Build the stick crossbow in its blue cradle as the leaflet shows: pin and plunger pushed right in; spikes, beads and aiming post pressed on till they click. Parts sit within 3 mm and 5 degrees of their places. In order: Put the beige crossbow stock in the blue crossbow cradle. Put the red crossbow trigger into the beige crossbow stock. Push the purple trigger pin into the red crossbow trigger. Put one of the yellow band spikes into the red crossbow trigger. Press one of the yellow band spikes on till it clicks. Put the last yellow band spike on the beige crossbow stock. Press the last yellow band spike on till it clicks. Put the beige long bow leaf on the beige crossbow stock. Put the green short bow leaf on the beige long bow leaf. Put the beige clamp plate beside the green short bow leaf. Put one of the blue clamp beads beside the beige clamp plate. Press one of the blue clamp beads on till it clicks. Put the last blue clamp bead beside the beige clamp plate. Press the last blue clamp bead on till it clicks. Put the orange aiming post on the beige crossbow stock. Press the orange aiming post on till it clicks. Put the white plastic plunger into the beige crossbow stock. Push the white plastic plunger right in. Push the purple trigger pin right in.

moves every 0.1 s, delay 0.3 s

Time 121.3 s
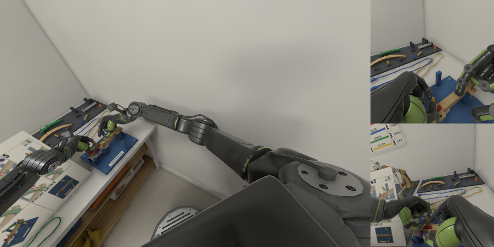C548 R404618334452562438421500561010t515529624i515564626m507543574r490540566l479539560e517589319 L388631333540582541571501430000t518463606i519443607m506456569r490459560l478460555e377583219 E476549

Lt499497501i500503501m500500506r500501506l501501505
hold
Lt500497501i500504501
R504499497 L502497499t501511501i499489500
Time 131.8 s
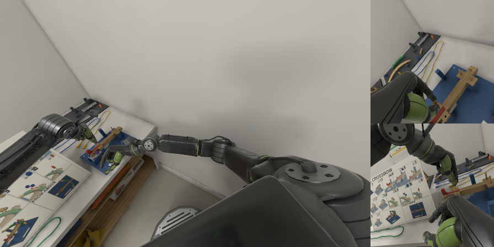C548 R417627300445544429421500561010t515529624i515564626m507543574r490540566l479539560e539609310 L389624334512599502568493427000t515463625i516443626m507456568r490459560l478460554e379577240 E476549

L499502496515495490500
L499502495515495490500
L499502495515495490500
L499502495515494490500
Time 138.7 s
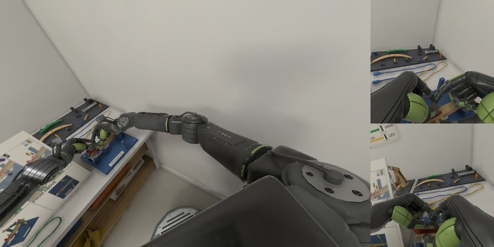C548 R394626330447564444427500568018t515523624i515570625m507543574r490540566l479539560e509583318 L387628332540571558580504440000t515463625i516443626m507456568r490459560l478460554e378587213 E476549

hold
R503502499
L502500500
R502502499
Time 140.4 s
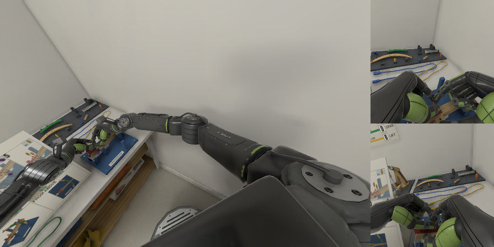C548 R394627330447564444427499568018t515523624i515569626m507543574r490540566l479539560e509583318 L387629332540571558580504440000t515463625i516443626m507456568r490459560l478460554e378588213 E476549

R503504499
R503505499 L501499500
Ri498503500
R502506499 L501500500
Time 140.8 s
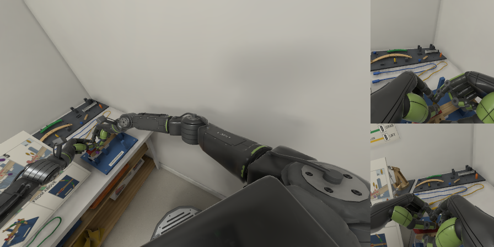C548 R394627330447564444427499568018t515523624i515570625m507543574r490540566l479539560e509583317 L387629332540571558580504440000t515463625i516442626m507456568r490459560l478460554e378588213 E476549

hold
Ri498504500
hold
hold
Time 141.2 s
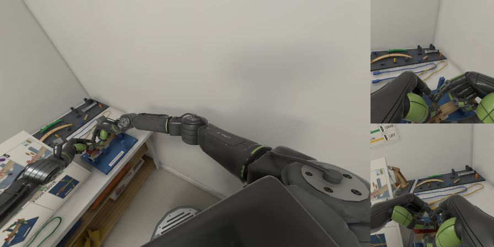C548 R394627330447564444427499568018t515523624i515570625m507543574r490540566l479539560e509584317 L387629332540571558580504440000t515463625i516442626m507456568r490459560l478460554e378588214 E476549

Ri497504501 Lt499496498i501505498r500500501l501500501
hold
hold
hold
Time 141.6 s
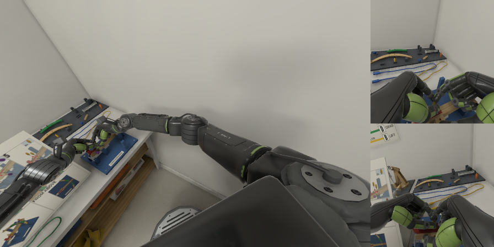C548 R394627330447564444427499568019t515523624i515570625m507543574r490540566l479539560e509584317 L387629332540571558580504440000t515462625i516442626m507456568r490459560l478460554e378588214 E476549

R503502499
R503501499 L501497499
R502500499i498503500 Lt500495499i501506498r500500499
R502499499 L501497499t501494499i501507498m500500499l500500499
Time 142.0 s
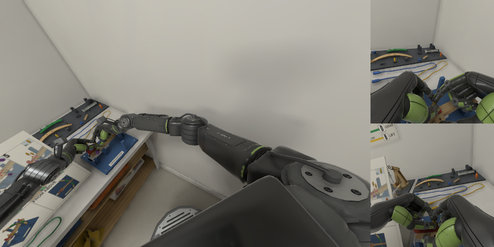C548 R394627330447564444427499568019t515523624i515571625m507543574r490540566l479539560e509584317 L387629332540571558580504440000t514463624i516442625m507456568r490459561l479460555e379588214 E476549

Ri499502500 Lr500500498
R502499500 Lt501493498i501508498m500500498r500499498l500500498
Lm500500498r500499498
Ll500499499
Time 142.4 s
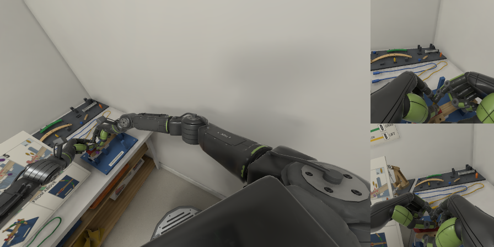C548 R395627329447564444427500568019t515523624i514572625m507543574r490540566l479539560e509584317 L387629332540571558580504440000t514462624i516443625m507456567r490459560l479460554e379588213 E476549

hold
R502499499i500501501 Lt501495499i501506498
R502500499 Lt500498499i500502499l500501500
R502501499 Lt500501500i500499500
Ri500501500 Lt500503500i500497500
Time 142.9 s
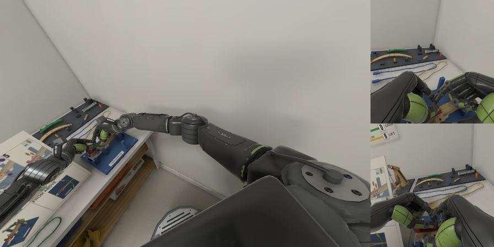C548 R395627329448564444427500568019t515523624i514571625m507543574r490540566l479539560e509583317 L387629332540571558580504440000t514462624i516443626m507456565r490458558l478459552e379588213 E476549

R502502499 L501498500t500505500i499495500
R501503499 L501498500t501506500i499495500m500501503r500502503l500500503
R501503498i499501499 Lt501504500i499497500m500502504r500502504
R502503498 Lm500502504r500502504
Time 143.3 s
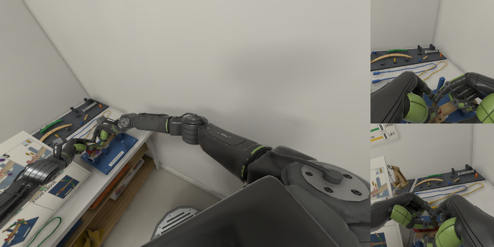C548 R395627330447564444427499568019t515523624i515571626m507543574r490540566l479539560e509584317 L387629332540570558580504440001t514464624i516440626m507456565r490458558l478460552e379588213 E476549

Ri498501500 Li500501500m500501504r500501503l501500502
Lm500500502r500500502
Lm500500502r500500502l500500502
Ri498502500 Lm499499502r500500502l500500502
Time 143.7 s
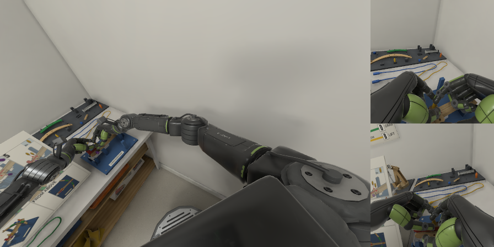C548 R394628330447564444427499568018t515523624i516570625m507543574r490540566l479539560e509584317 L387629332540571558580504440007t515469624i515437626m507458570r490460562l478460555e379588213 E476549

R502500498 Lr500500502
R502497498
R502492499 Lm500499502l500501501
R502488499
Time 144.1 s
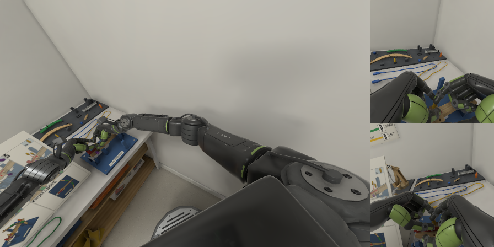C548 R394628330447564444427499568018t515523624i515570625m507543574r490540566l479539560e509584317 L387629332540571558580504440007t515469624i515437626m506458572r490460565l478460558e379588214 E476549

R505486500i500500501
R508487501i501499500 Ll501500501
R511489503
R513493503
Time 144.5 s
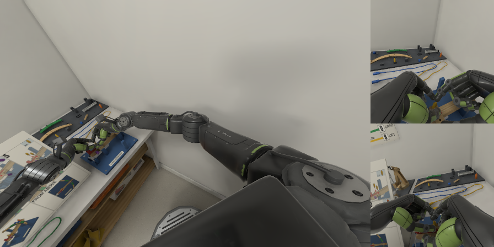C548 R395625329448564444427500568019t515523624i514571625m507543574r490540566l479539560e510582318 L387629332540571558580504440007t515469624i515437626m506457574r490460566l478461559e379587213 E476549

R510496502e508498505
Re501497502
hold
hold
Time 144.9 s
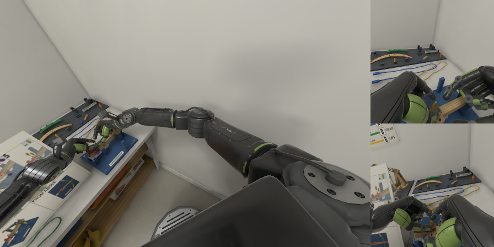C548 R399622331448564444427500568019t515523624i515570625m507543574r490540566l479539560e515580322 L387629332540571558580504440007t515469624i515437626m506457574r490460566l479461560e379587213 E476549

hold
Re498508496
Re498516492
Re498518490
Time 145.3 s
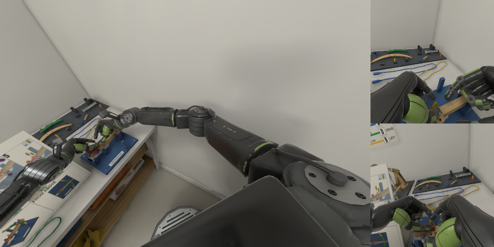C548 R399621331448564444427500568019t515523624i515570625m507543574r490540566l479539560e516579323 L387629332540571558580504440007t515469624i515437626m506457574r490460566l479461560e379587213 E476549

Re496516490
Re495515489
Re494515488
Re494512490
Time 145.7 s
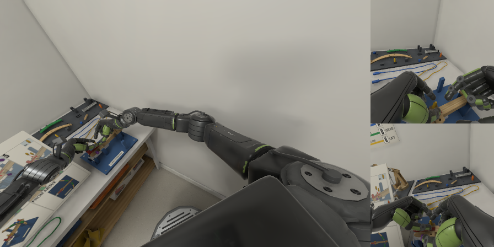C548 R399621331448564444427500568019t515523624i515570625m507543574r490540566l479539560e516584320 L387628332540571558580504440007t515469624i515437626m506457574r490460566l479461560e379587213 E476549

hold
R501498500
hold
hold
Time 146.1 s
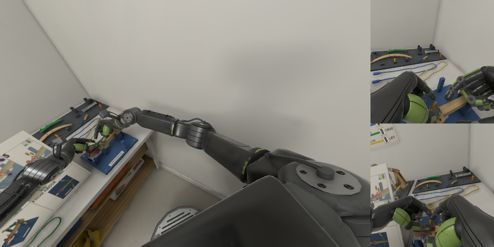C548 R399621331448564444427500568019t515523624i515570625m507543574r490540566l479539560e514591316 L387629332540571558580504440007t515469624i515437626m506457574r490460566l479461560e379587213 E476549

hold
R506498497t500503500i500498500 L501497499t501508500i500492500
R512497495t500507499i500494499m500500498r500500498l500501499 L501495499
R519497490t500503500i500498500m499500500r501500500l500501500 L501491498t500506500
R522494483t500498500i500501500r500500501 L501487497
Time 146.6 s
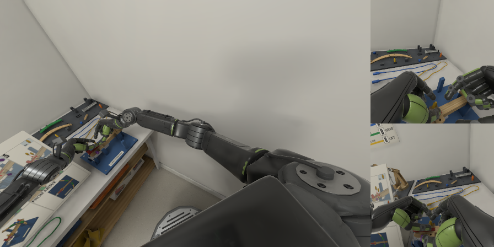C548 R399621331448564444427500568019t515523624i515570625m507543574r490540566l479539560e514591316 L387628332540571558580504440007t515469624i515437626m506457574r490460566l479461560e379587213 E476549

R517489472r500500501l500500501 L500481495e494487497
R511484461m500500501 L500475493500501500500
R506478454 L502468492501502499500
R504473453 L506463491501503499500
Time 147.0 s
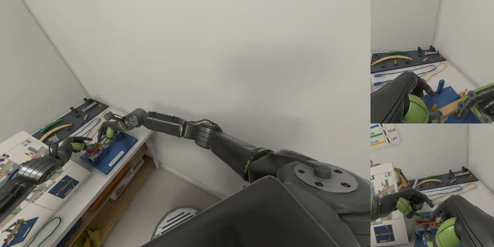C548 R407620326448564444427500569015t515526624i515568625m506543574r490540566l479540559e523594318 L387624331540571558580504440018t515477624i515430626m506456575r490460566l479461560e378586212 E476549

R503469453 L512458490501505498500
R503468454 L517455489501507497500
R503467455 L519453489502507497500
R503466456 L519453489502507497500
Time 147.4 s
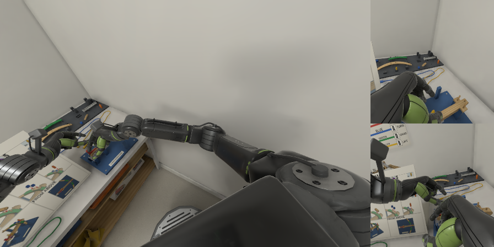C548 R409610307448565444427500569017t515524624i515569625m506543575r490540566l478539560e527597317 L388610328543569558578504437019t515477624i515430626m506456575r490460566l479461560e375578209 E476549

R503465459 L520454488501507497500
R503465463e480486501 L521454488501507497500
R503472472e485478509 L521456488502507497500
R502481483e491478511 L519460489502506497500
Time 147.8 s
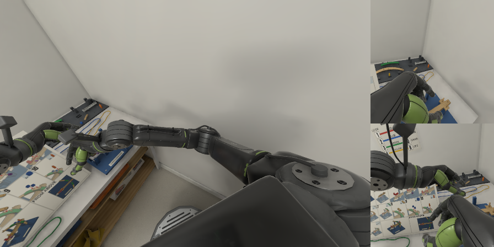C548 R409596288448565444427500568017t515524624i515569625m506543575r490540566l478539560e521598315 L396590323552566555571502430019t515477624i515430626m506456575r490460566l479461560e372569205 E476549

R502490492e496487507 L516470491501505498500
Re498495502 L511481494500504499500
L506491497
L503496499
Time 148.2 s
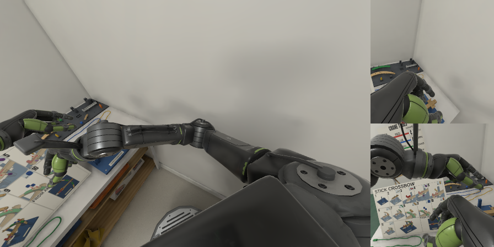C548 R410585278448565444427500568017t515524624i515569625m506543575r490540566l478539560e515590317 L404572318559562551565501424019t515477624i515430626m506456575r490460566l479461560e371563203 E476549

hold
hold
R502499500500500501500 B501501503
B505503510
B511507522
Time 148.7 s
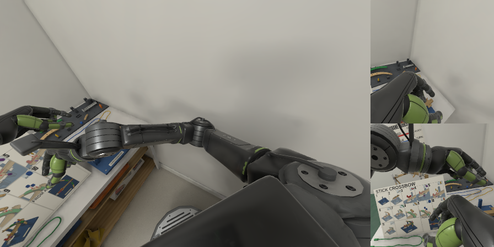C548 R410585277448565444427500568017t515524624i515569625m506543575r490540566l478539560e515589318 L406569317561562550563500422019t515477624i515430626m506456575r490460566l479461560e371562203 E476549

R499499500 B516511534
B521514544
B526517554
B530521562
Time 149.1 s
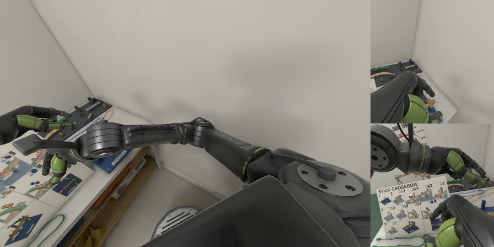C548 R409585278447564444427499568017t515524624i515569625m506543575r490540566l478539560e514589318 L406569317561562550563500422019t515477624i515430626m506456575r490460566l479461560e370562204 E476549

B532523568
B534524573
L502498498501500500500 B535526577
B536527578
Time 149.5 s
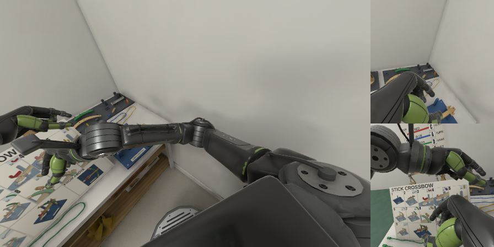C548 R409585278448564444427500568017t515524624i515569625m506543575r490540566l478539560e514589317 L405569317561562550563500422019t515477624i515430626m506456575r490460566l479461560e370562203 E476549

B536526577
B535525575
B533523571
B530521565
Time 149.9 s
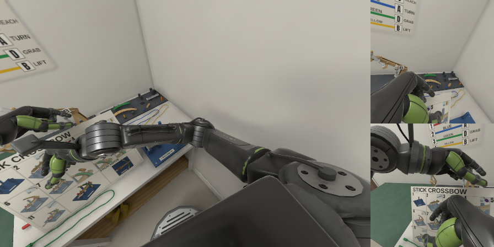C548 R409585277448564444427500568017t515524624i515569625m506543575r490540566l478539560e514589317 L406569317561561550563501422019t515477624i515430626m506456575r490460566l479461560e371562202 E476549

B526519557
B522516548
B518512538
B513508527
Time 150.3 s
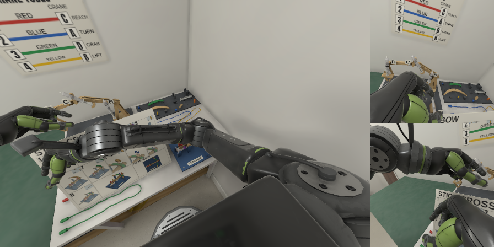C548 R410585277448564444427500568017t515524624i515569625m506543575r490540566l478539560e515589317 L406569317561561550563500422019t515477624i515430626m506456575r490460566l479461560e371562202 E476549

B508505516
hold
hold
hold
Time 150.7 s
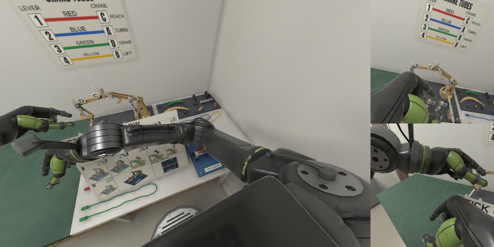C548 R410585277448564444427500568017t515524624i515569625m506543575r490540566l478539560e516589317 L407569317561561550563501422019t515477624i515430626m506456575r490460566l479461560e372562203 E476549

hold
hold
hold
hold
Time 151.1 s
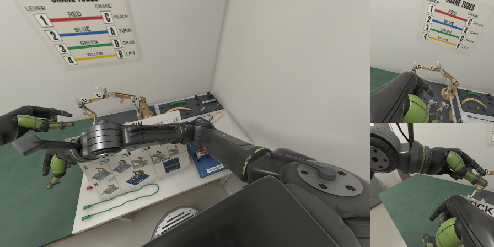C548 R410585277447564444427500568017t515524624i515569625m506543575r490540566l478539560e515589318 L406569317561561550563501422019t515477624i515430626m506456575r490460566l479461560e371562203 E476549

hold
hold
hold
R505496506
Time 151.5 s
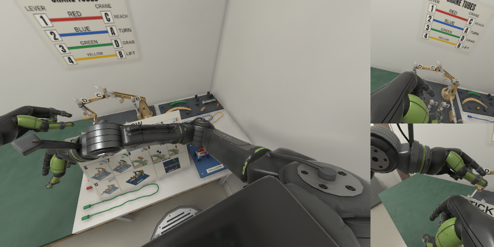C548 R410585277448564444427500568017t515524624i515569625m506543575r490540566l478539560e515589317 L406569317561561550563500422019t515477624i515430626m506456575r490460566l479461560e371562203 E476549

R509492514500501500500
R516487524501503499500
R522484533501503499500
R526485540501503499500
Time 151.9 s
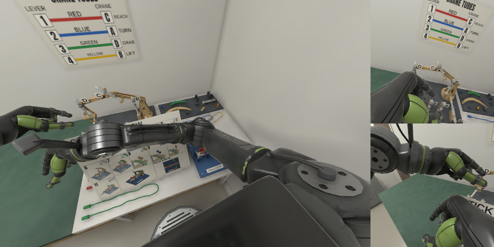C548 R410585278448564444427500568017t515524624i515569625m506543575r490540566l478539560e516589318 L406569317561561550563501422019t515477624i515430626m506456575r490460566l479461560e371562203 E476549

R528489543501504499500
R529493543501504498500
R529496543501504498500e534491512
R529498543501504499500
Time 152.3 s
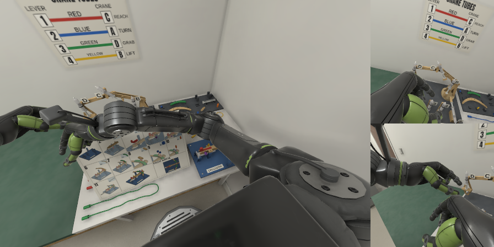C548 R418579292446566447430500571017t515524624i515569625m506543575r490540566l478539560e525586324 L406569317561561550563501422019t515477624i515430626m506456575r490460566l479461560e371562203 E476549

R530500543501504499500
R531503543501504498500
R530504542501503498500
R530506542501503499500
